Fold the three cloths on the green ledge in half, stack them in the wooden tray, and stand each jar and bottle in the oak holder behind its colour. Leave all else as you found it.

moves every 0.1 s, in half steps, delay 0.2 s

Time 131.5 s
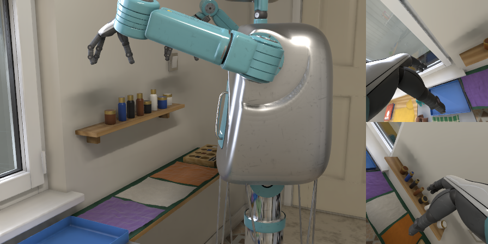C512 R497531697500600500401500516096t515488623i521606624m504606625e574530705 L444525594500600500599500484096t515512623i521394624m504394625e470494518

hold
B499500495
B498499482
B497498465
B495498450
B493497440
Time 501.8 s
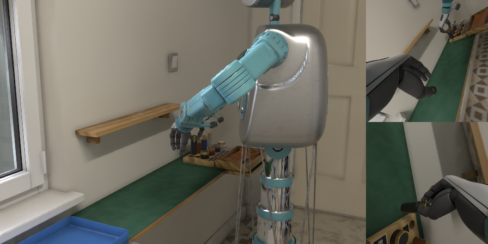C512 R512630770498593538400499496015t516530624i521558626m504562625e578542796 L494608637490597524536526410026t515473624i521433625m504432625e531536544

R493512579500510500500t500511497i500494498m500494498e511488505
R494508569501508501500t500508498i500495498m500495498e510494504
R495510554501506501500
R499514541
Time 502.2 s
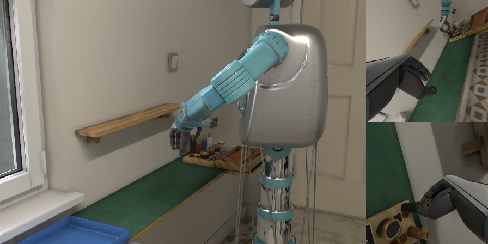C512 R510633787500593538400499505015t516530624i521557625m504562625e580540797 L494608637490597524536526410026t515473624i521433625m504432625e530536544

R500516525i499496499m501495498
R502518513
R503512503
hold
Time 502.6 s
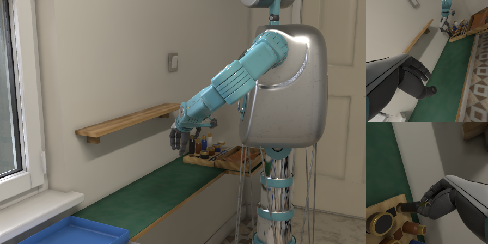C512 R510637793501593538400498506015t516530624i521558625m504562625e580541797 L494608637490597524536526410026t515473624i521433625m504432625e531537544

R500500500
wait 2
R499500501496500499500t499509498
R497500503491500497500
R497502503489500497500
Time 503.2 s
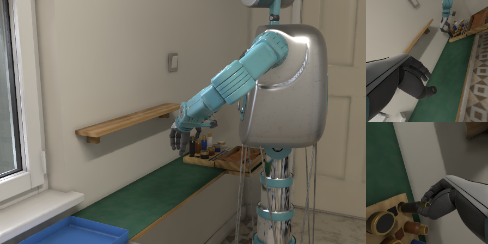C512 R510638793501593538400498506015t516530624i521558626m504562625e580541797 L494608637490597524536526410026t515473624i521433625m504432625e531537544

R499504501491500497500
R499506501
R500506500
R500508500
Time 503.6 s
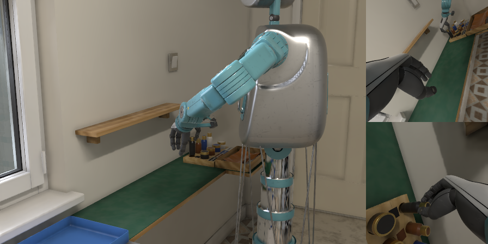C512 R510638794503595532400501506015t515530625i521557626m504562625e580540797 L494608637490597524536526410026t515473624i521433625m504432625e531537544

R500508500
R500508500
R500510500
R500510500
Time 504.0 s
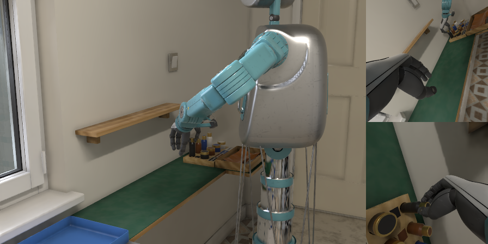C512 R510640794503595532400501506015t515530625i521557626m504562625e580541796 L494608637490597524536526410026t515473624i521433625m504432625e531537544

R500510500
R500512500
R500512500
R500510500
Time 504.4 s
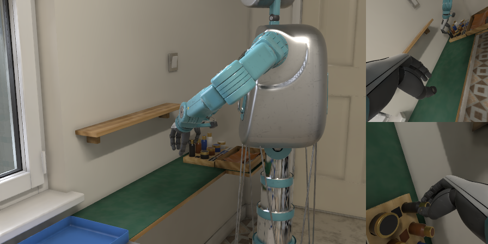C512 R510642794503595532400501506015t515530625i521557626m504562625e579543796 L494608637490597524536526410026t515473624i521433625m504432625e531537544

R500508500
R500506500
R500506500
Rt500511497
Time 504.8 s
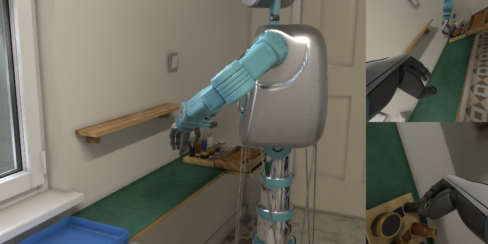C512 R510644794503595532400501506015t515530625i521557625m504562625e578544795 L494608637490597524536526410026t515473624i521433625m504432625e531537544

R500500500t500512496i500495498m500494497
Rt500513496
hold
hold
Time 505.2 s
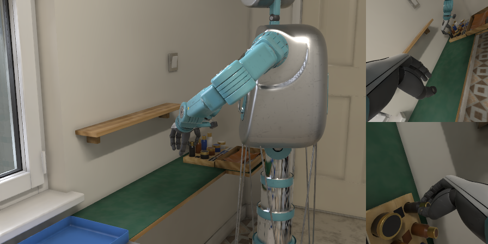C512 R510644794503595532400501506014t515530624i521557625m504562625e578544795 L494608637490597524536526410026t515473624i521433625m504432625e531537544

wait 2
Rt500508498i500497499m500496498
Rt500502500i500499500m500499500
Rt500499500i500501500m500501500
Rt500499500i500502500m500501500
Rt500498500i500502500m500502500
Rt500498500i500503500m500503500
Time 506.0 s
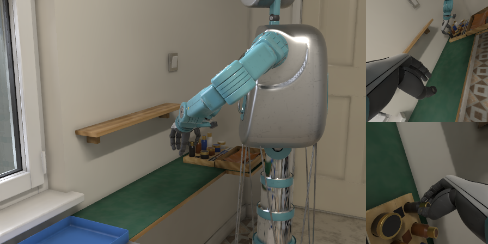C512 R510644794503595532400501506017t515529625i521558625m504563625e578544795 L494608637490597524536526410026t515473624i521433625m504432625e531537544

Rt500493500i500510500m500507500
Rt500492500i500513500m500508500
Rt500495500
hold
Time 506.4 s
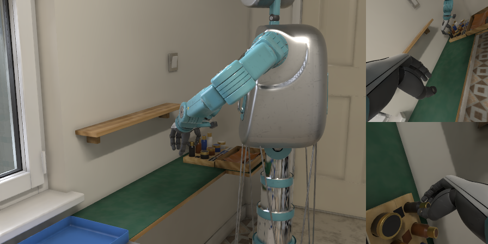C512 R510644794503595532400501506026t515525625i521564625m504568625e578544795 L494608637490597524536526410026t515473624i521433625m504432625e531537544

hold
Ri500501500
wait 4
R500492500
R501482499
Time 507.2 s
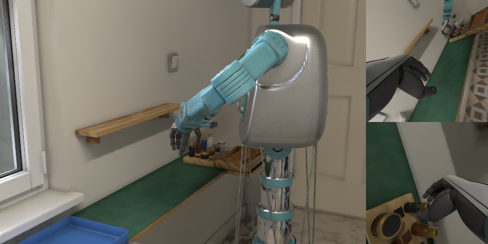C512 R510644794503595532400501506037t515521625i521573625m504572625e578544795 L494608637490597524536526410026t515473624i521433625m504432625e531537544

R500472500
R501466499
R507460493500502500500
R515458481497506500500
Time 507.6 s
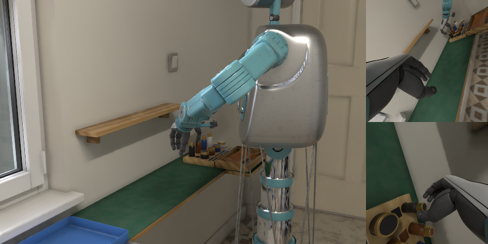C512 R510639793503595532400501506037t515521625i521573625m504573625e580541797 L494608637490597524536526410026t515473624i521433625m504432625e531537544

R526462464499508501500
R536468451499510501500
R540472444499512501500
R540474441497512500500
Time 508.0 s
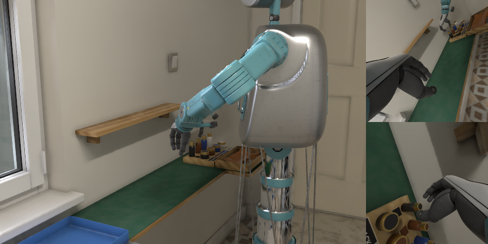C512 R515631787504595531401500511037t515521625i521573625m504573625e586538799 L494608637490597524536526410026t515473624i521433625m504432625e531537544

R536474440497512500500
R534476439497512500500
R533478437497512500500e489506497
R530478437497512500500e482508496
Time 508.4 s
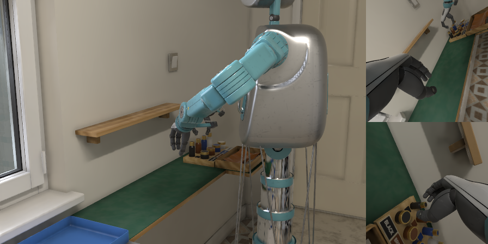C512 R523625774506596528402500520037t515521625i521573625m504573625e588538799 L494608637490597524536526410026t515473624i521433625m504432625e531537544

R526480442497512500500
R523486447497510500500
R518490456497508500500
R514492463497506500500
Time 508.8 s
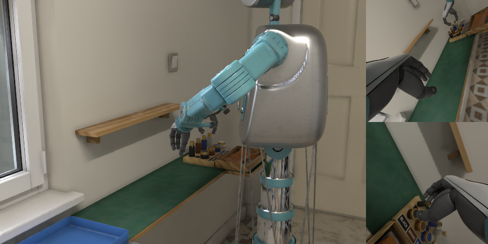C512 R529621761507596526404500528037t515521625i521573625m504573625e584540798 L494608637490597524536526410026t515473624i521433625m504432625e531537544

R511496472499504499500
R507496482500504500500
R504498490
hold
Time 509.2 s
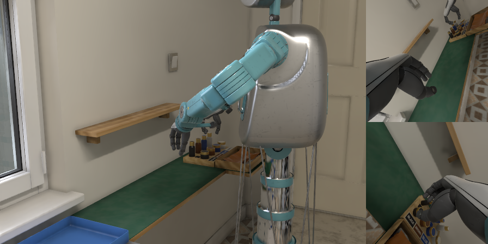C512 R532620755508597525405500532037t515521625i521573625m504573625e581544796 L494608637490597524536526410026t515473624i521433625m504432625e531537544

hold
hold
hold
hold
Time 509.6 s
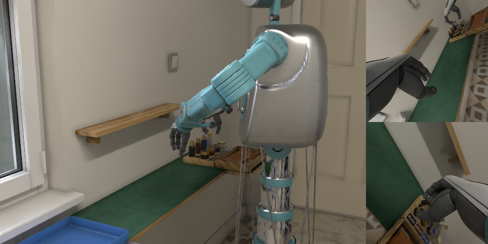C512 R532620754508597525405500532037t515521625i521573625m504573625e581544796 L494608637490597524536526410026t515473624i521433625m504432625e531537544

hold
hold
hold
hold
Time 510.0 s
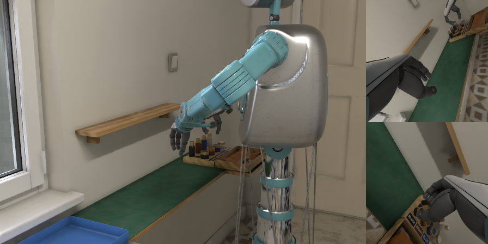C512 R532620755508597525405500532037t515521625i521573625m504573625e581544796 L494608637490597524536526410026t515473624i521433625m504432625e531537544

done
